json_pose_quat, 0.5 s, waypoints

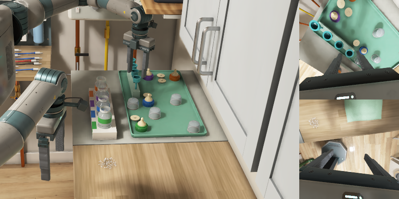R 375 -281 183, 0 0 -100, 0 -100 0, 128. L 518 458 122, 0 0 -100, 90 -44 0, 61. Base. Camera 715 -1343 1052, -6 86 -51, 99 12 8
{"right": {"position": [0.375, -0.281, 0.183], "rotation": [0.000, -1.000, 0.000, 0.001], "gripper": 0.128}, "left": {"position": [0.518, 0.458, 0.122], "rotation": [0.000, 0.848, 0.531, -0.002], "gripper": 0.061}, "base": [0.000, 0.000, 0.000]}

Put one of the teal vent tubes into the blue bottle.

{"left": {"position": [0.520, 0.456, 0.106], "rotation": [0.000, 0.849, 0.529, -0.001], "gripper": 0.049}, "base": [0.000, 0.000, -0.001]}
